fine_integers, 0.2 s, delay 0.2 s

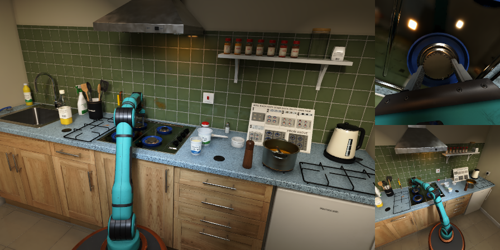R 675 542 16, 0 0 -100, -87 50 0, 66. Base. Camera -557 -875 720, 75 56 -36, 60 -80 3
67510,54194,1626,-15775,27156,-9,6633,0,0,0

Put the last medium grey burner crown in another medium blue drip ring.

67508,54191,1602,-15773,27151,-4,7633,-2,0,2
